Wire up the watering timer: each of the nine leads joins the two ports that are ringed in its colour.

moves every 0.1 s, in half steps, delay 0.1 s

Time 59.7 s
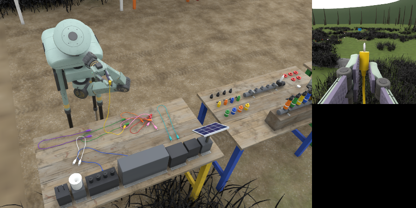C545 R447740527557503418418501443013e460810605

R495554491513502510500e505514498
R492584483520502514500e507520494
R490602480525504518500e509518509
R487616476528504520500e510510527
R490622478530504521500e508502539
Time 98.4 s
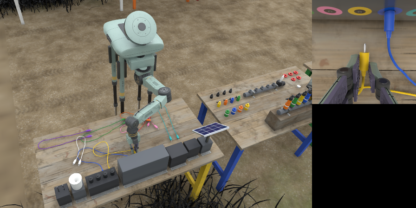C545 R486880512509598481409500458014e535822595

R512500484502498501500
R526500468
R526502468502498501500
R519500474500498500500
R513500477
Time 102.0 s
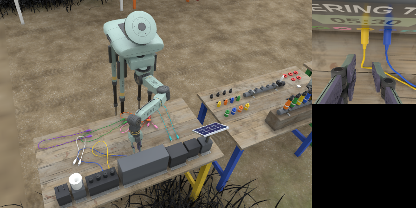C545 R489869509509598482410500456026e533818595

R497496505
hold
hold
hold
R516498517
R537496538
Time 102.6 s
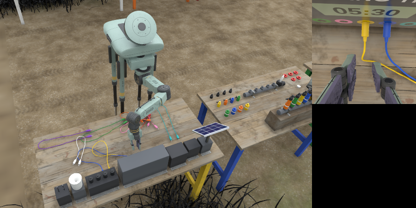C545 R488867511508598483410500455026e534817596

R560494560e570484553
R573492575500502500500e578482568
R581492585503502499500e586506575
R587492591e586520579
R589492592503500499500e579512589
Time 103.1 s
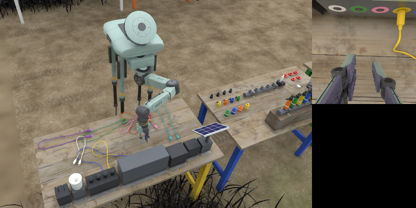C545 R504866528509598482410500456026e552815610

R589492592e568502595
R589492592e561502600
R591492592503500499500e555504606
R589492592503502499500e547508609
R587492591e538512609
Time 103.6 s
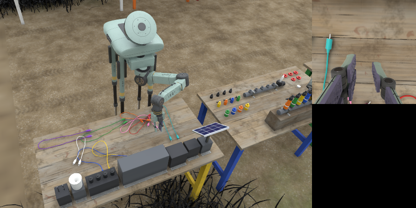C545 R529863552510598483410501456026e572817637

R589492592e530514610
R591492592503500499500e518502615
R590492590e508500613
R589492592503500499500e504510613
R586492590503502499500e498518601
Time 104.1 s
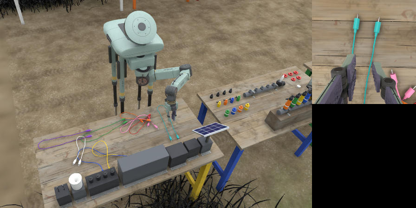C545 R553861577510598483410502457026e580820669

R589492592e493522599
R591492592503500499500e487522596
R586492588e483522587
R589492592504500497500e480522579
R586492588e475514575
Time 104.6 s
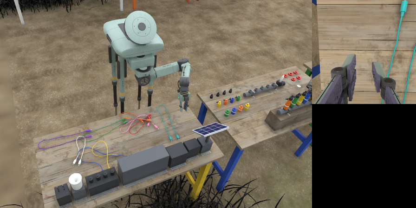C545 R578859601510598484409503458026e578826697

R586492588e470504572
R587492591501500498500e470504563
R587492591e469498556
R589492592e464480552
R587490591502500496500e469484541
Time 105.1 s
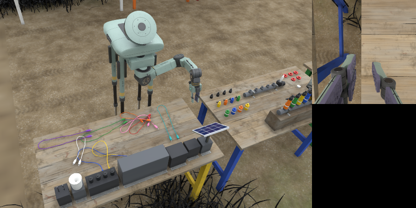C545 R602857625511598485409504458026e570828715

R586490588e480498528
R579494580e490504517
R570494571503502499500e493502510
R553496556e498502504
R539496539e496500505
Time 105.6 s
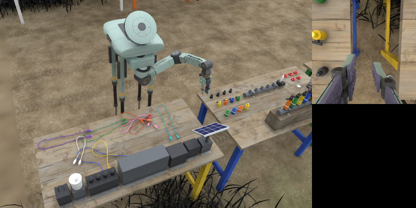C545 R624854648512598485409505459026e565827723

R521498521e500498500
hold
hold
R499500497
hold
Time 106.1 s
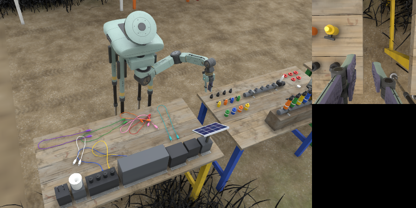C545 R630854653512598486409506459026e565827723

hold
R501500498
R499500497
hold
hold
hold
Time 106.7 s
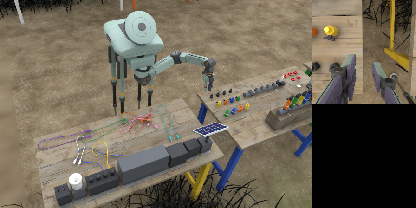C545 R630854653513598486409506459026e565827723

B500499500
B500497500
B501494500
B501490500
R501500498 B501487500
B501484500
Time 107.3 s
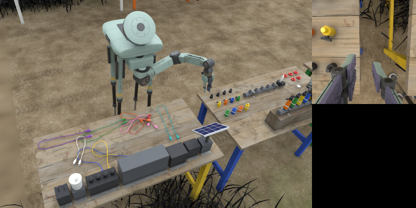C545 R627854651512598486409506459026e563827722

B502481500
B502478500
B502474500
B502472500
B503469500
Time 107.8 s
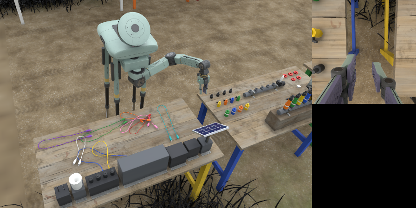C545 R617854645512598486409506459026e554827716

B503467500
B503465500
B503463500
B504461501
B504460501
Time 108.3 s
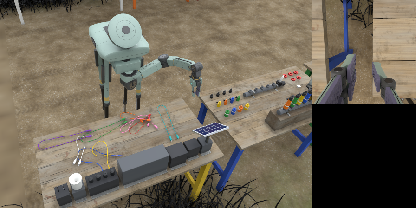C545 R600854636512598486409506459026e537827707

B504459500
B503457500
B503456500
B504456500
B504454500
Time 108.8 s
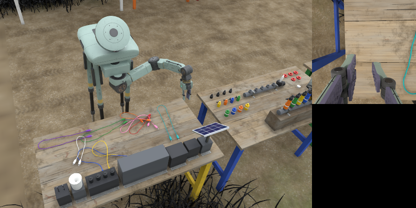C545 R580854625512598486409506459026e518827696

B504455500
B504455500
B504455500
R500500500 B504456500
B504457500
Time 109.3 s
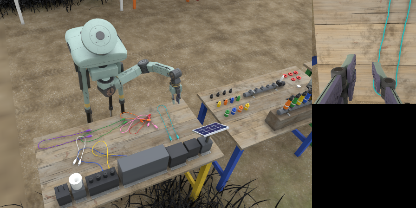C545 R560854614512598486409506459026e496827684

B504458501
B504459501
B503461500
B503463500
B503464500
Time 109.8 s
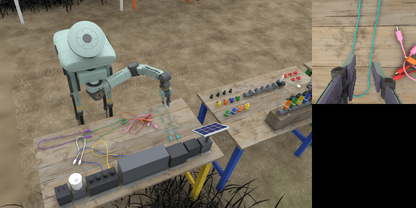C545 R539854602512598486409506459026e476827673

B503466500
B503469500
B503471500
B502474500
B502477500
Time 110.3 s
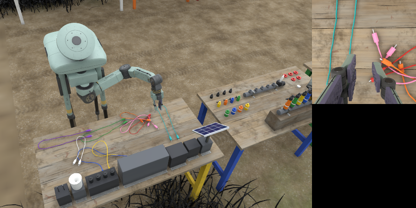C545 R524854593513598486409506459026e460827664

B502480500
B501482500
B501486500
B501489500
B501492500
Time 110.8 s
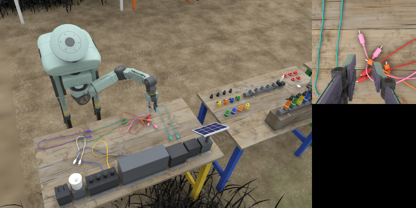C545 R515854588513598486409506459026e451827659

hold
hold
hold
hold
hold
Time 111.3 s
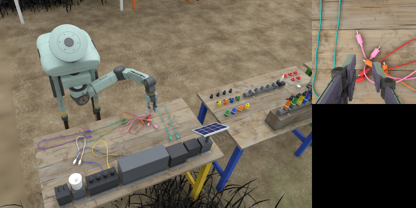C545 R514854588513598486409506459026e449827658

hold
hold
R510522494500490500500
R520544485500478500500
R528566478500468500500
R532574475500462500500e518524482
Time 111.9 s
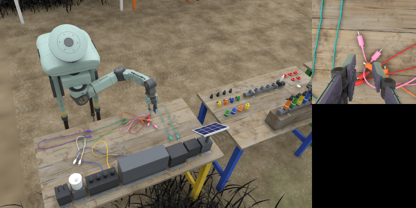C545 R516859586513598487412506452026e451829657

R528562478499468497500e515514483
R520542485499478497500
R510522494501488498500
R504508497500496500500
R500500500
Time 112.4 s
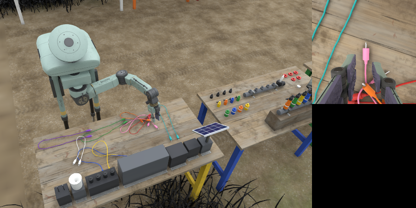C545 R522873581517598491427506432026e454834653

hold
hold
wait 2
R501498503
hold
hold
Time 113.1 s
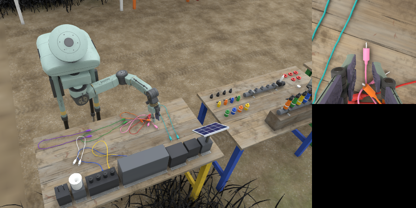C545 R522873582517598491427506432026e454834653

hold
R500526500
R500552500
R501566498
R499564497e499532506
R498554499e497520507
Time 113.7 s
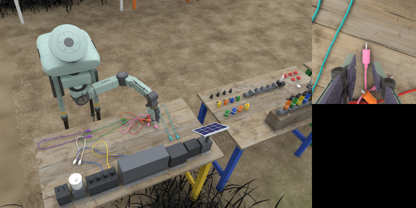C545 R523882582517598491427506432026e454839654

R500536500e498512504
R500518500e499508502
Re499508502
hold
hold
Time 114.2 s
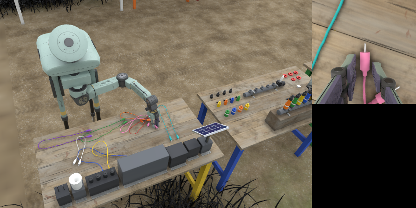C545 R522890581517598491427506432026e454843655

R500502500500500500474
hold
hold
hold
hold
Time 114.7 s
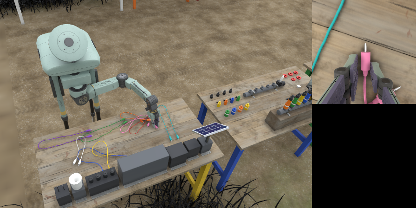C545 R523890582517598491427506432015e454843655

hold
hold
hold
R498498499
R500478500
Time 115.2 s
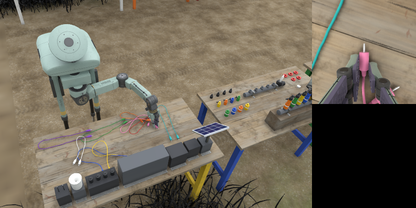C545 R522890582517598491427506432014e454843655

R499452502500498500500
R495424511498486499500e494456504
R490404522497470501500e487444509
R483396536496452500500e478444518
R477396547494438499500e471444524
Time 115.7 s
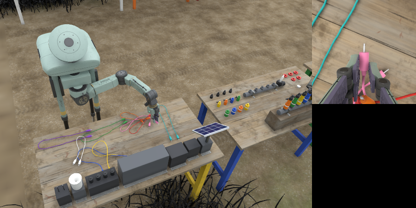C545 R521875584518598492435505424013e452835655

R474394550492434494500e464444529
R476394546490440489500e459444529
R483388536492452480500e459444525
R488382525493466472500e460446518
R491376514495480464500e458448518
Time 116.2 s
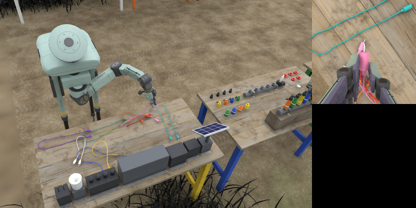C545 R515845596531595496484501401013e443820663

R495378506497492461500e472472513
R497378501498498459500e485488508
R500376500499500457500e490494506
R498376499499500455500e495496502
R498376499499500455500e496494500
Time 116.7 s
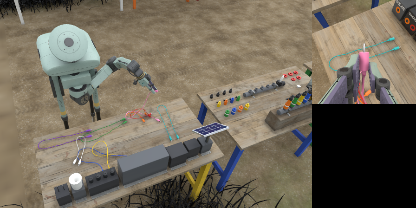C545 R514811598563577496494500400013e436812666

R498374499499500455500e503496495
R497372501498500454500e503494495
R498376499498500454500e512500488
R498372499499502455500e513498486
R498376499499500455500e514496485
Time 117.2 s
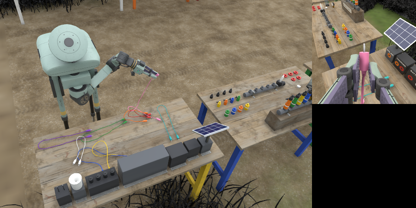C545 R513777598589545494494500400013e437810664

R497376501498500454500e519500480
R497380501499500457500e513496482
R500390500499500460500e517498479
R500396500499500462500e523502476
R503404499498500463500e517498479
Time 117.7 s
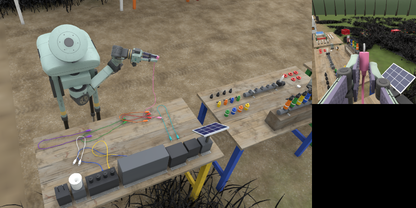C545 R512744598599508494494500400013e440808659

R504412500499500466500e507492486
R503414499500500469500e518498477
R503420499499500470500e526506468
R504424497499500470500
R503426499501500471500
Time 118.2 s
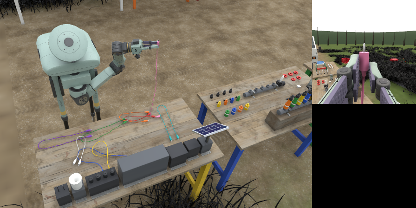C545 R512719598597479494493500400013e445807652

R503424499501500471500e518498473
R503424499499500470500e525500463
R505430498500500473500e522500464
R505440498500500478500e520500463
R503456499500498482500e522506464
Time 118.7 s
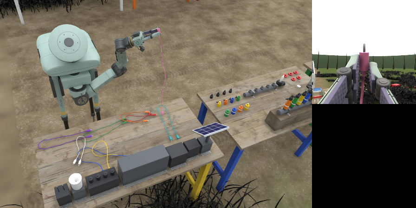C545 R512698598589454494493500400013e449806644

R503476499e515504474
R504494497500500496500
hold
hold
hold
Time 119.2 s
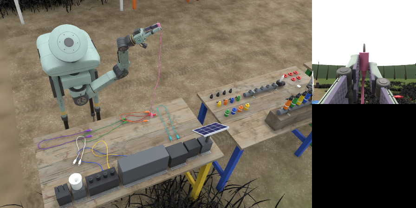C545 R512692598584447495494500400013e452807639

hold
hold
R503502499
hold
hold
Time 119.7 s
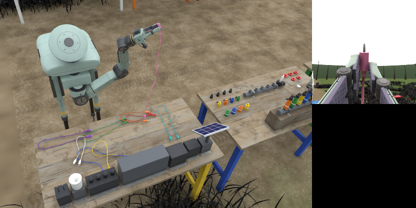C545 R512692598585447494494500400013e452807639

hold
hold
hold
hold
hold
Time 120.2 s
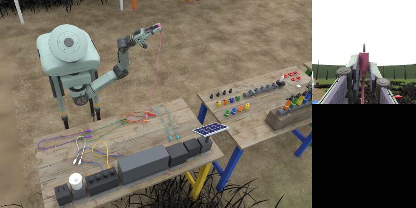C545 R512692598585447494493500400013e452807639

hold
hold
hold
hold
hold
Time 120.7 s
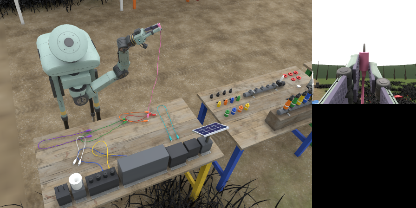C545 R512692598585447494493500400013e452807639

hold
hold
hold
hold
hold
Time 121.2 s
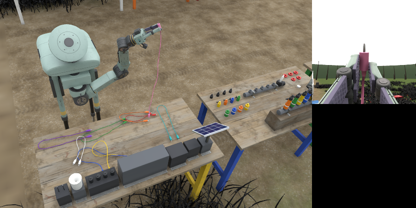C545 R512692598585447494493500400013e452807639

hold
hold
hold
hold
hold
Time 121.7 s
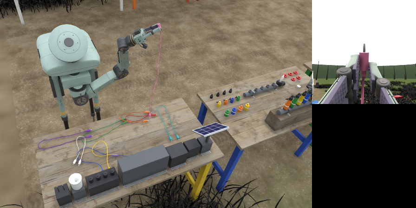C545 R512692598585447494493500400013e452807639

hold
hold
hold
hold
hold
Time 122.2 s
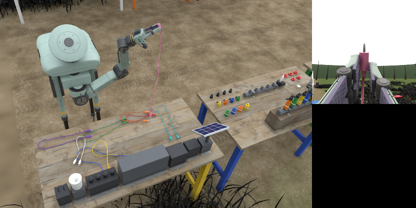C545 R512692598585447494493500400013e452807639

hold
hold
R499500488500502500500
R500500473500506500500
R501500456500508500500
